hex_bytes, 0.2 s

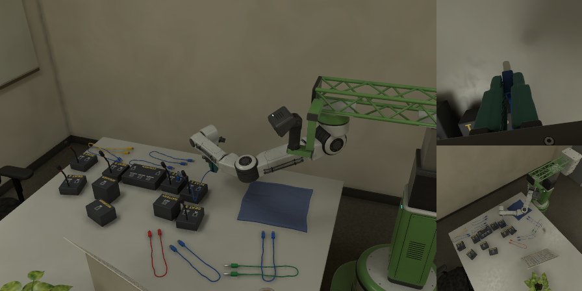R -56 1211 1790, 7 99 13, 88 0 -47, 12. Base. Camera 1314, -2 51 86, 100 3 0

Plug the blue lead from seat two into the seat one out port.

6967127997EB5377ACFFF800800800
